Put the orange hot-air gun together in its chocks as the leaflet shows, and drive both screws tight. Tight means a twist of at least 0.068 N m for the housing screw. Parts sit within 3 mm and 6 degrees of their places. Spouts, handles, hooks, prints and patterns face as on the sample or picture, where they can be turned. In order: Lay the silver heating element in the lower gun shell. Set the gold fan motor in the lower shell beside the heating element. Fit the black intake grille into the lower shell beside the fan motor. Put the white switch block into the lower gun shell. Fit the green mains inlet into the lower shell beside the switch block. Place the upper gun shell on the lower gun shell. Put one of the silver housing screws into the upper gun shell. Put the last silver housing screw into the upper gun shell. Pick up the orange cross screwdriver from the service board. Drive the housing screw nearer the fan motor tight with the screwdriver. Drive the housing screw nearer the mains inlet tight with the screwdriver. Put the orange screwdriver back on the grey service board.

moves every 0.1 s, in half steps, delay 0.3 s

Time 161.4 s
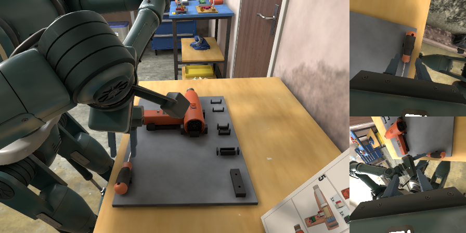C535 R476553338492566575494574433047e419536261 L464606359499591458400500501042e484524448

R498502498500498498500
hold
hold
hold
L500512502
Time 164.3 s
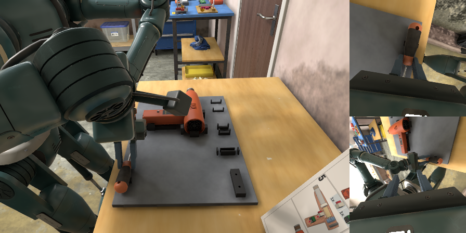C535 R476554337491564576508576436047e416533260 L464616359500591459400500501026e484531446

R496534540 L518418516466494498500
R496530538 L524414524456492498500e485504618
R498526532e508512502 L526420528450490498500e473528626
R498520522e512520506 L526434526452490498500
R500512514 L522454522458492500500
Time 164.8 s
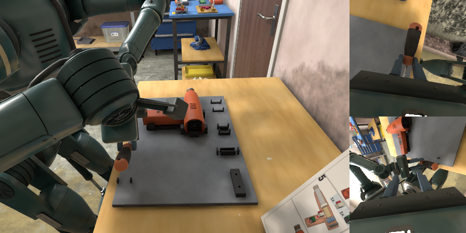C535 R475561345491564576508577436047e419539261 L467600362504583444400502497026e484526461

R500506506 L516474516468496500500
L510486510480498500500
L504496504490498500500
L502500500
hold
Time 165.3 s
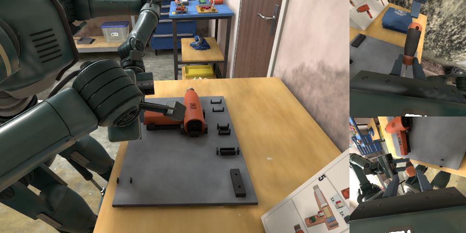C535 R475566351492564576508577436047e422544262 L474584370511552416401501488026e474539490

hold
hold
R500502504
R498508510
R496516522
R496524530
